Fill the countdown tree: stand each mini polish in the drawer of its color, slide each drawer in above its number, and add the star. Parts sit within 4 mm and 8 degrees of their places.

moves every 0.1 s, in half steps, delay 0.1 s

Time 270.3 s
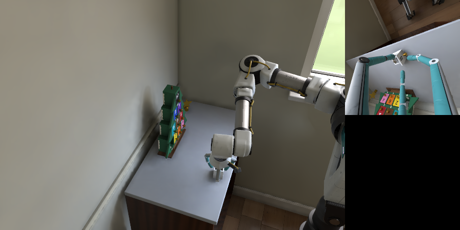C539 R549760470508593537406519473048t500464699i515509700m468519700e581664522

hold
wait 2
R501518498
R501538498
R503556504
R502560508
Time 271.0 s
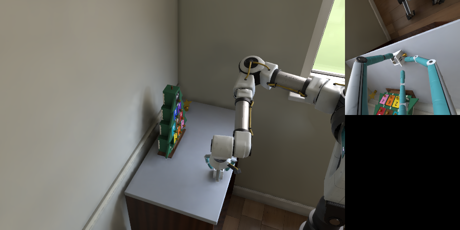C539 R549764470508593537406519473047t500462699i512507699m468519700e581667521

R503552511
R503540511
R503524506
hold
hold
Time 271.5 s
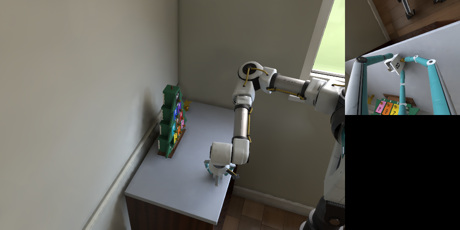C539 R549773473508593537406519473047t500462699i512507699m468519700e582672522

hold
hold
Rt500511500m513492500
hold
hold
Rt500508499m512492498
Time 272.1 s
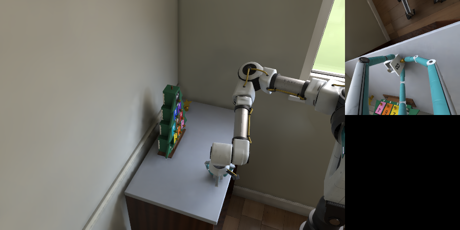C539 R549773473508593537406519473037t500469700i512507699m475516701e582672522

Rt500512499m516488496
Rt500516498i499499500m517486495
Rt500518497i498499500m517484494
Rt500520496i497498500m516481494
Rt500521494i495498500m514478494
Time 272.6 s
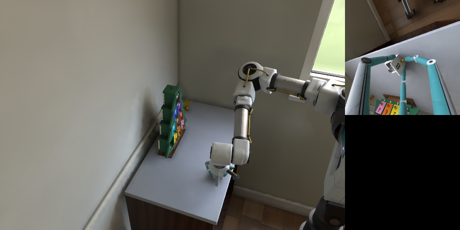C539 R549773473508593537405519473035t500471701i513507700m477517701e582672522

hold
hold
R501480498
R501458498501500503500e504470509
R500426500501496503500
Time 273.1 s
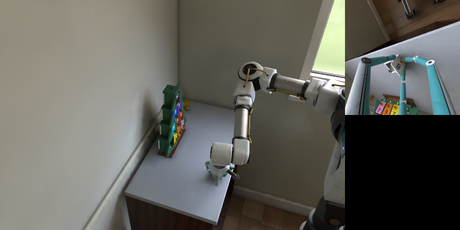C539 R549772473508593537405519473035t500473700i511508701m475517701e582671522

R498408504501490503500
R490416515501472503500
R480440528501456503500
R473468538502444501500
R470486543500438500500
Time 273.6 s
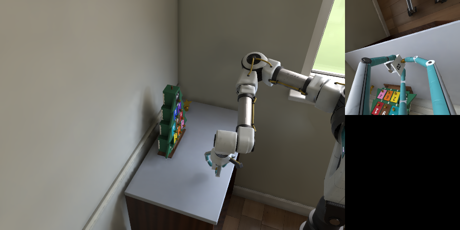C539 R547757476499593537411516458035t500473700i511508701m475517701e586661527

R466496545501436498500e543482542
R467500548500436500500e550480545
R466500550502436501500
R465500552502434501500
R464500553502434501500
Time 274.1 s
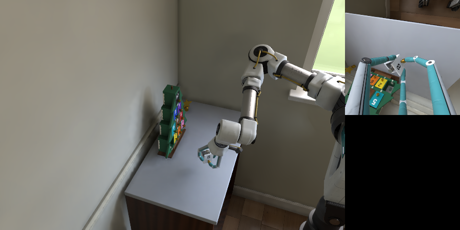C539 R538757487482593533442517420035t500473700i511508701m475517702e596658536

R463502555500434500500
R461502559500436500500
R461500561499436502500
R457502563501436503500e568492539
R452502563501436503500e559490530
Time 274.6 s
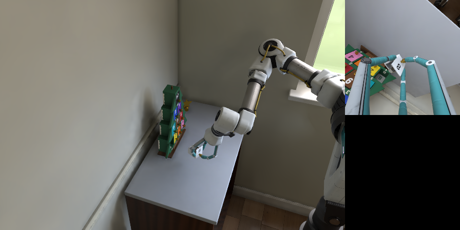C539 R530758497471593522479516404035t500473700i511508701m475517702e609656545

R445508559502444501500e537492520
R438512553502456501500e517496507
R441520541500472500500e498502499
R446514528
R467512514
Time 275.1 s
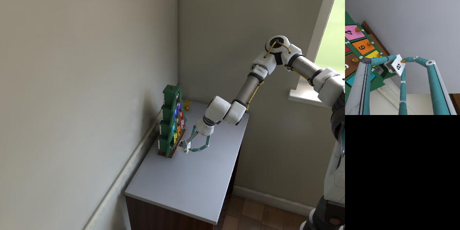C539 R518761508465593512511517402035t500473700i511508701m475517702e612655546

hold
hold
hold
hold
R491496500501500498500
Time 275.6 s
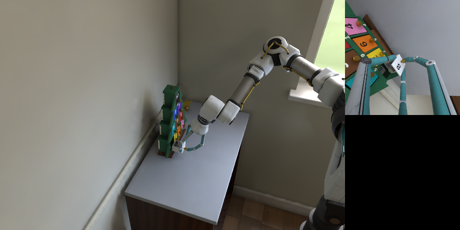C539 R514762509465593511512516402035t500473700i511508701m475517702e611656545

R483496502501500494500
R474496506
R469496506500498496500
R467496510
R467498510
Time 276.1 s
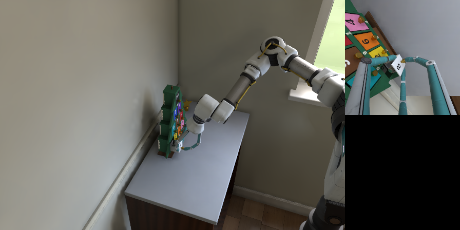C539 R510762511467594511513516402035t500473700i511508701m475517702e606655543

R469500511500500500500
R470500509
R481500506
R490498501
hold
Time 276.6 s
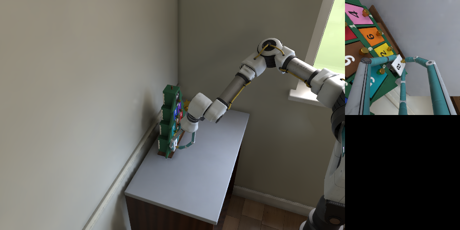C539 R504763513468594511513516402035t500473700i511508701m475517702e603655541

hold
hold
Rt500487500i500497498m493504500
Rt500485500i501496497m487507500
Rt500485499i501495496m486510499
Ri501499499m493505499
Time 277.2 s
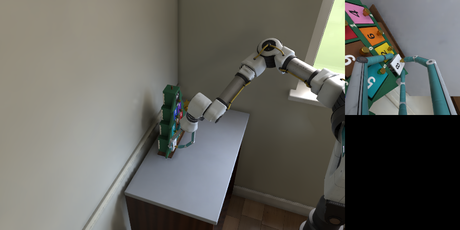C539 R504762513468594511513516402052t500457699i512503697m464525701e603655541

R501498498t500501500i500502501m498499499
Rt500506501i500503502m504494500
Rt500509502m508490501
Rt500503501m509488502
Rt500499500m507492502
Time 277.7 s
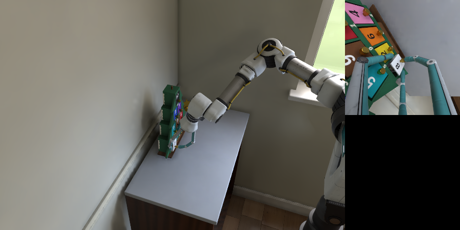C539 R504762513467594511513516402041t500464701i512506699m471515702e603656541

Rm500502500
Rm496507498
Rm495510496
Rm495505498
Rm498499500
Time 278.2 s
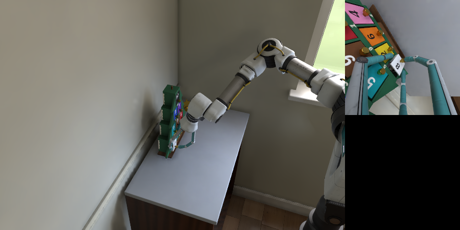C539 R504763513467594511513516402048t500462700i512506699m468523699e603656541

R511498497t500500499m499496500
R526500494
R543506500
R554512513e546522529
R549516527e554526531
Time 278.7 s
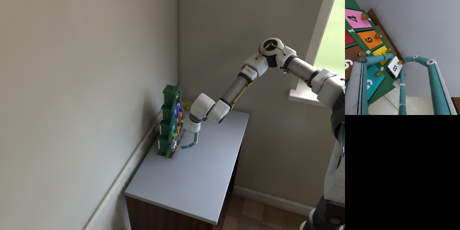C539 R510763514467594511513516402047t500462699i512506699m467519699e607656543

R534514534e540528524
R511506531
R494502520
R484500509
R479498505m500499500
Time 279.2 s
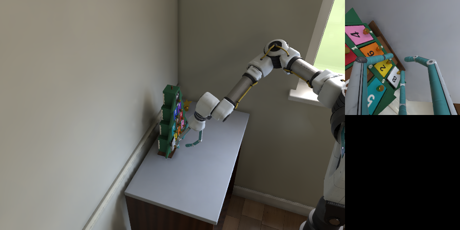C539 R512766519467594511513516402047t500462699i512506699m467519699e612660546

R483498502
hold
hold
Rm497498501
Rm495497501
Rm493496501
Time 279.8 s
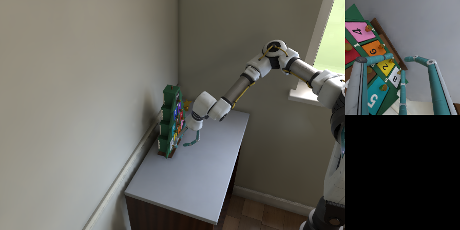C539 R510766520467594511513516402046t500462699i512506699m469520699e611660545

R501496498m491496501
R510494494m490495501
R520488493m491493500
R529486488m493493499
R532484488m498496498
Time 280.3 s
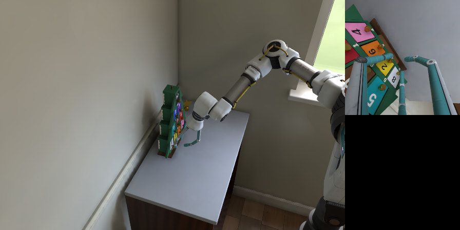C539 R512765519468594511514516402049t500462699i512506699m461515700e612659546

R525490488m505503499
Rm507505500
Rm505505501
hold
R501496498
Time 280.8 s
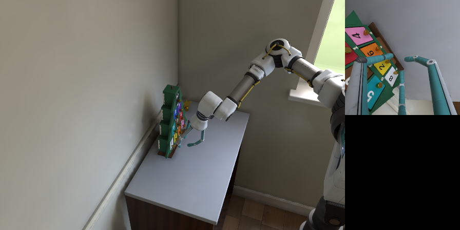C539 R515764518467594511513516402047t500462699i512506699m467519700e614659547

hold
R508488498t500505501i513508501m505498500
R520476497t500510501
R543468509502500496500t500505500m505497500
R569470533503500495500t500504500m505497500e558476522
R580476562505500491500e574478526
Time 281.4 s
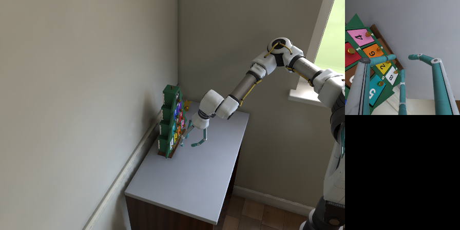C539 R519760518468594511513516402048t500470700i525514700m472516700e620657549

R579480590507498488500t500502500e583484527
R567482611506498485500m501499500e578506524
R558482624507498483500e571512520
R551482630507498483500e556506514
R543480635509498484500e543494509
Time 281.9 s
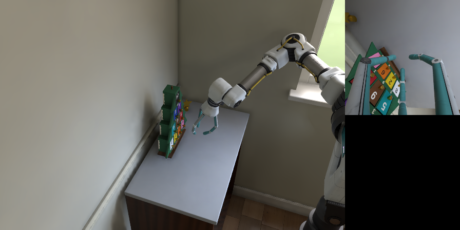C539 R534757539476596515516519403044t500472700i525514700m475514700e635656554

R527478635509498484500
R510480637508498486500
R488482637508500486500
R469484633507500488500
R448484626507500488500
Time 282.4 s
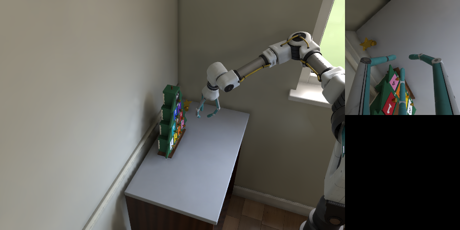C539 R538754568486597519519521404044t500472700i525514700m475514700e634655554

R432486622507498490500e396506469
R422488615507498492500e380512458
R419492608507500492500
R428498591506500494500
R448514563
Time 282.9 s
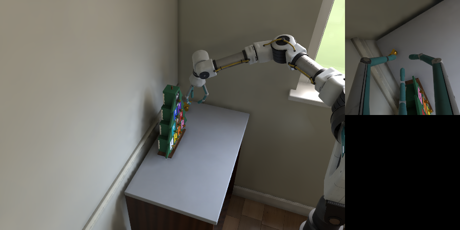C539 R524752593493597522522522405044t500472700i525514700m475514700e611658545

R470522538
R488516518504500500500
hold
hold
hold
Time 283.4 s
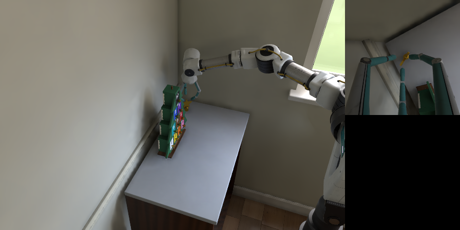C539 R518756601495597523522524405044t500472700i525514700m475514700e602662541

hold
R502510496
R502526496
R503546495
R505558496
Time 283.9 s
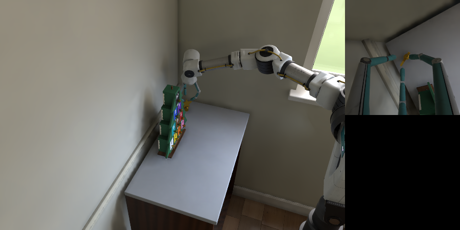C539 R518758601494597523522524405044t500472700i525514700m475514700e601665540

R505566496
R504568497e470552472
R502562496e469548469
R502550496
R503532495
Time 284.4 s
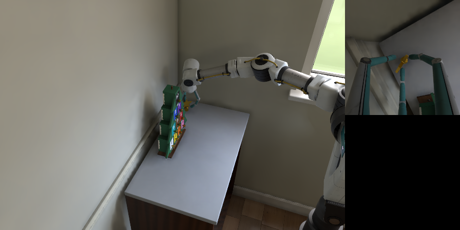C539 R518773601495597523522524405044t500472700i525514700m475514700e597673536

hold
hold
hold
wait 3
R506494494i499500500
Ri499500499
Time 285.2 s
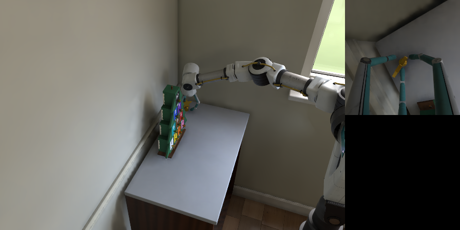C539 R518775601495597523522524405044t500472700i525514700m475514700e597675535

hold
hold
hold
Rt500506500i496498501m505497500
Rt500512500i491495501m510494500
Rt500513500i490494501m511494500
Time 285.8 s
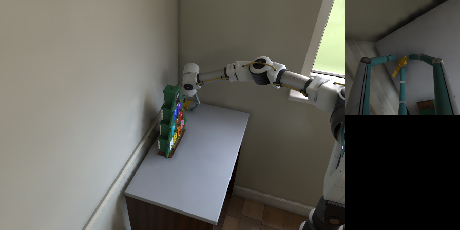C539 R518775601494597523522524405032t500478700i520512700m480511700e597674536

Rt500503499i497498499m503498499
Rt500508498i491494497m509495497
Rt500512496i485491494m515491494
Rt500515495i482490493m518490493
Rt500513495i482490493
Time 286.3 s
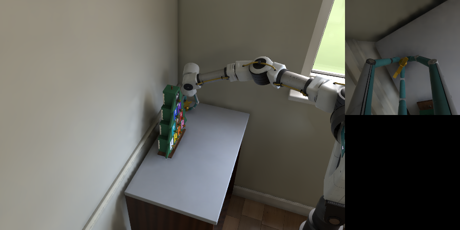C539 R518775601494597523522524405018t500486699i514508699m487507699e597674536

Rt500512496
Ri482489493
hold
hold
R503474495
R503450495
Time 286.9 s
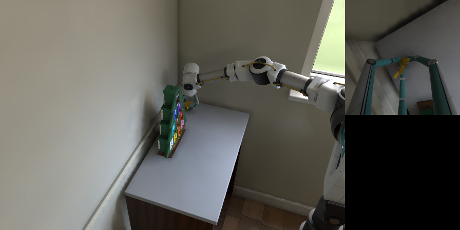C539 R518775600495597523522524405017t500487698i514509699m487507699e597674536

R504418493500498500500m518492494
R504396488500496500500
R500378479500490500500e531432523
R497370469500482500500e532424522
R494366456500474500500
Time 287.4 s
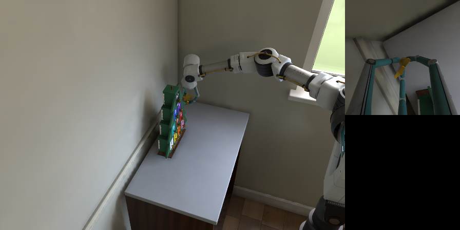C539 R518758599494597524525524406017t500487698i514509699m487508699e604661542

R490364447500466500500
R489364440498462499500
R487364436498460499500e527440505
R485366435498458499500e521440500
R484366432500456500500
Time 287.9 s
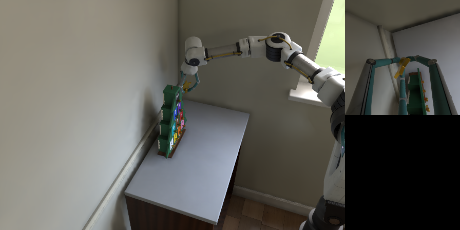C539 R515728587487597521550524417017t500487698i514509699m487508699e612646545

R483368430500454500500
R484370428501452498500t500511497m518493493
R482374424498450499500
R482376420498448499500e495454484
R479378416500446500500e493452480
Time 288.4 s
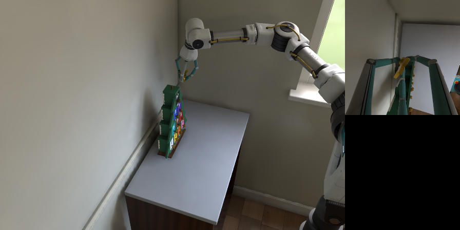C539 R510702572481597515575524438017t500487699i515508699m487508699e615636544

R479382413500446500500e487454477
R477398408500454500500e481462476
R476422405500464500500e476472478
R474448402500478500500e474478477
R472470401500488500500e471484478
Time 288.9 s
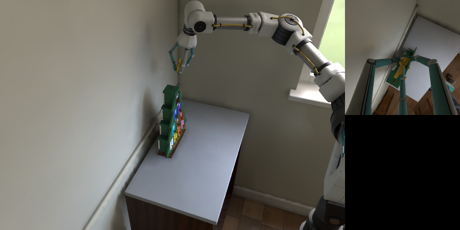C539 R505684554477597509590524463017t500487699i515508699m487508699e612628539

R473486399e471486478
R475498403e469494481
R481516422i481491493e477500488
R486530447
R493528471
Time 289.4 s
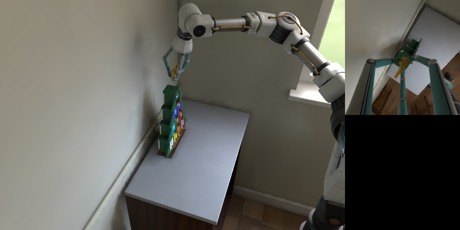C539 R500684537477597509591524465017t500487699i514509699m487508699e608626536

hold
hold
hold
hold
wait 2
R501498498
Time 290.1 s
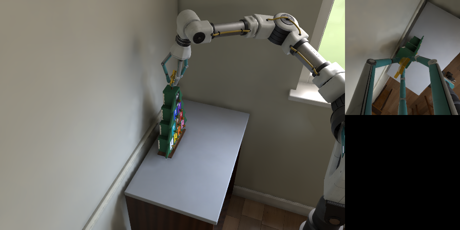C539 R499687536477597508591524465017t500487699i514509699m487508699e607627536

hold
hold
R501498498t500510497m519493493
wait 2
R499498497500498496500
R497498496500496487500
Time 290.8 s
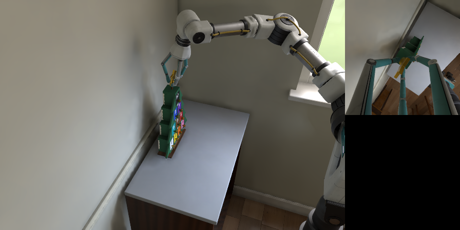C539 R499687536478597508591524466017t500487699i515509699m487508699e607627536

R495500497500494479500
R493504496500492479500
R496506495500494484500
R499508497
R502508496500498496500
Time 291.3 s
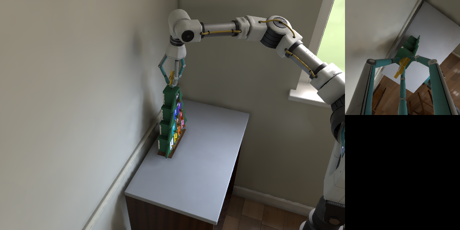C539 R498689536489599507594513469017t500487699i515509699m487508699e599627530

R504510497
R503512499t501507498i483491494m516495495
R503512499t501505499i486493495m513496496
R503510499i484492494
R504510497
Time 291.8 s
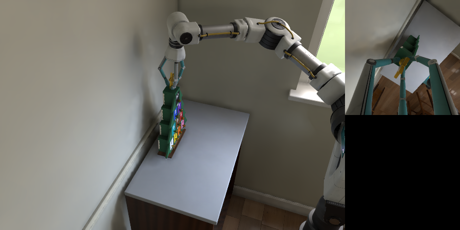C539 R498691536489599507595512470018t500486699i514509699m487508699e598629530

R504508497
hold
R502502496t501508497i483492493m515495494
Rt501510497i482491493m517494494
Rt501511496i480490492m519493493
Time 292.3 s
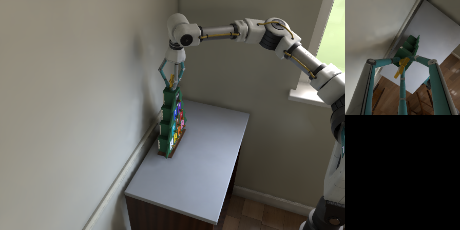C539 R498693536489599507594512470017t500487699i514509699m487508699e598629531

hold
Rt500508497i485493494m514495495
Rt500502500i495497499m505498499
Rt500499500i501500500m499500500
Rt500499500i501501500m499501500
Rt500498500i501501500m499501500
Rt500498500i502501500m499501500
Rt500494500i505503500m495503500
Rt500489500i509505500m491506500
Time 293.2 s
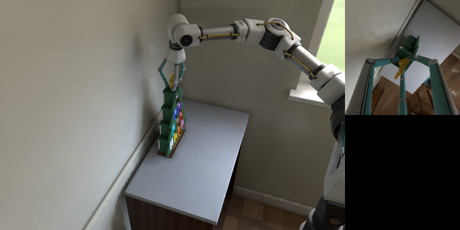C539 R498693536490599507595512470024t500483699i517510699m484509699e598630531

Ri507503500m493504500
Rm496502500
R502494496t500498500i501500500
R502478496
R502458496e493484487
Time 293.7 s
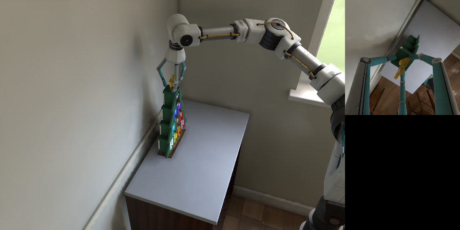C539 R498692536490599507595512470043t500472699i525514700m476514699e598629530

R502436496e491472479
R502422496
R502416496
R507416495
R530432487
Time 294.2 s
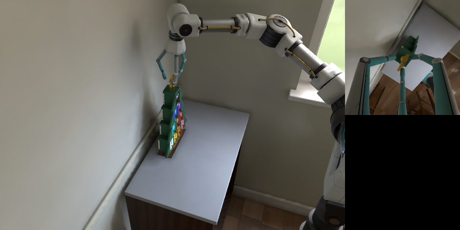C539 R498680536489599507594512470044t500472699i525514700m476514699e597623526

R559450475e548474524
R586468467e576478545
R601484461e589486555
R606496459501500503500e597496559
R607508458500500504500e602506560
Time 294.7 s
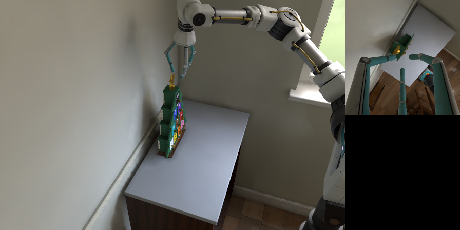C539 R514672530488599508594513470044t500472699i525514700m476514699e612619534

R607518458500500509500e607514558
R607526458501500512500
R605532457500500513500
R600532458500500513500
R585528464501500512500
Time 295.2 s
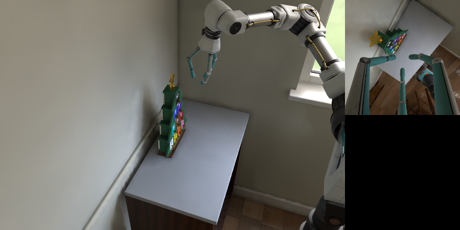C539 R535677522480598509593522470044t500472699i525514700m476514699e634623546

R567520473501498510500
R542512482
R520506488
hold
hold
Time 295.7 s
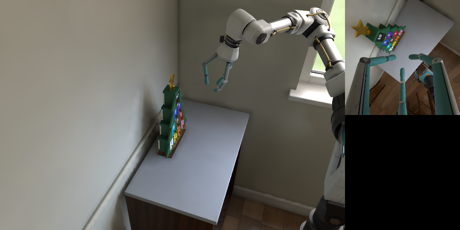C539 R543680519475596509592526471044t500472699i525514700m476514699e643627549

R502498496
Re506500501
hold
hold
hold
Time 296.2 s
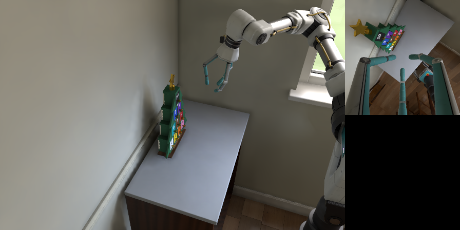C539 R543680519476597509592526471044t500472699i525514700m476514699e643627549

hold
hold
hold
hold
hold
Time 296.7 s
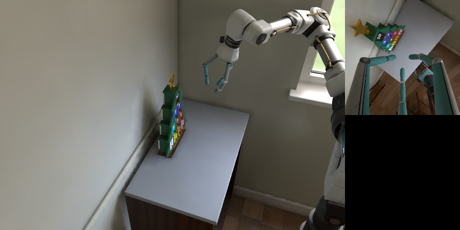C539 R543680519476597509592526471044t500472699i525514700m476514699e643627549

hold
hold
